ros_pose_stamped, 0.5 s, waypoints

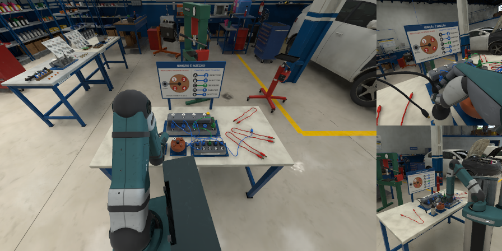R -12 -508 957, 38 -74 -56, -83 -54 16, 3, tips 15 34 124, 16 59 126, 7 45 63. Base. Head -103 45. Camera -78 94 1628, -16 -69 -71, -98 22 0
pose: {position: {x: -0.0121, y: -0.5077, z: 0.9574}, orientation: {x: 0.792, y: -0.387, z: 0.376, w: 0.284}}
gripper: {position: 0.0029}
thumb: {thumb_x: 0.0151, thumb_y: 0.0344, thumb_z: 0.1238}
index: {index_x: 0.0156, index_y: 0.0593, index_z: 0.1256}
middle: {middle_x: 0.0067, middle_y: 0.0454, middle_z: 0.0627}
base: {forward: 0.0000, left: 0.0000, turn_left: 0.000}
head: {pan: -1.793, tilt: 0.788}

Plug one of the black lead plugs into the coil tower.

pose: {position: {x: -0.0121, y: -0.5077, z: 0.9494}, orientation: {x: 0.792, y: -0.391, z: 0.375, w: 0.282}}
gripper: {position: 0.0002}
thumb: {thumb_x: 0.0175, thumb_y: 0.0549, thumb_z: 0.1158}
index: {index_x: 0.0199, index_y: 0.0370, index_z: 0.1159}
middle: {middle_x: 0.0066, middle_y: 0.0446, middle_z: 0.0626}
base: {forward: -0.0002, left: 0.0000, turn_left: 0.000}
